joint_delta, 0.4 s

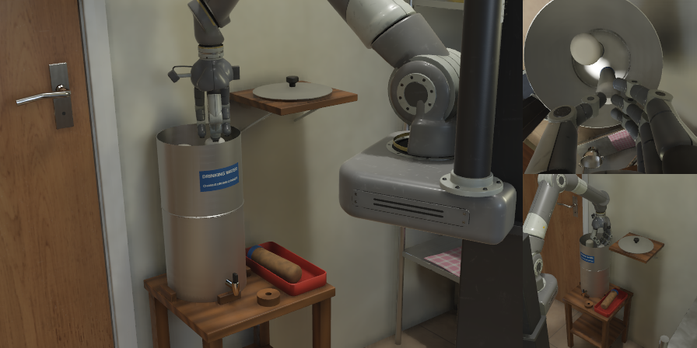R joints 5 42 -19 84 -4 64 6, 663 -198 899, 3 -3 -100, 64 -77 4, 7, tips 0 -18 177, 30 13 178, 0 12 178, -30 13 178. Torso joints 708. Base. Camera -350 1169 1356, 51 -80 -32, -84 -53 -3

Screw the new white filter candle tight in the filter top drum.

R409552357483598542926496t500508498i500500500m500503502r500500501 T498
